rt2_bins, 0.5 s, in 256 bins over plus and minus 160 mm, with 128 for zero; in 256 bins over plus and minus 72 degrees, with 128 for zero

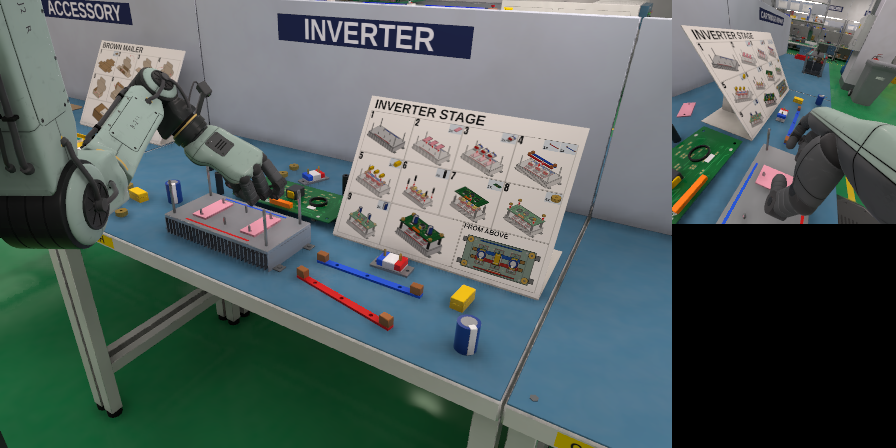R 498 68 114, 42 1 -91, 2 -100 0, 30, tips 22 22 129, 22 90 131, 8 53 87, -13 49 78. Base. Camera -163 -542 517, 74 49 -46, 55 -84 0

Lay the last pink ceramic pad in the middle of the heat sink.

0 127 128 134 128 128 128 188 128 128 128 128 128 128 128 128 128 128 128 128 128 128 128
